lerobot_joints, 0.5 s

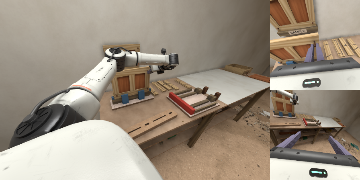R joints 13 59 50 121 -67 94 -22, 375 -337 419, 65 66 -37, 75 -64 18, 128. L joints 108 47 -114 70 -130 93 100, 594 586 270, 16 82 -56, 98 -19 0, 11. Torso joints 405. Base. Head 57 33. Camera 118 72 545, 46 70 -54, 84 -55 0
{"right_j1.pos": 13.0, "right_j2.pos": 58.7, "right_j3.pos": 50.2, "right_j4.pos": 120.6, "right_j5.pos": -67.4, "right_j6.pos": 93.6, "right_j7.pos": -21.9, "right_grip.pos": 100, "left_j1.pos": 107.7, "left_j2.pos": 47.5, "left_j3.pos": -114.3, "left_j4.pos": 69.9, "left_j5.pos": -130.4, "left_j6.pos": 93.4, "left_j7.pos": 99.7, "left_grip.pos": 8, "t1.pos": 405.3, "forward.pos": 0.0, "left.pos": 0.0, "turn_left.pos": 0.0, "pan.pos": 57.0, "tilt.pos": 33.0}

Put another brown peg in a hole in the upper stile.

{"right_j1.pos": 13.0, "right_j2.pos": 58.7, "right_j3.pos": 50.3, "right_j4.pos": 120.6, "right_j5.pos": -67.3, "right_j6.pos": 93.6, "right_j7.pos": -21.9, "right_grip.pos": 100, "left_j1.pos": 106.9, "left_j2.pos": 46.7, "left_j3.pos": -115.6, "left_j4.pos": 73.6, "left_j5.pos": -133.6, "left_j6.pos": 96.0, "left_j7.pos": 104.2, "left_grip.pos": 0, "t1.pos": 405.2, "forward.pos": 0.0, "left.pos": 0.1, "turn_left.pos": 0.0, "pan.pos": 56.9, "tilt.pos": 33.0}
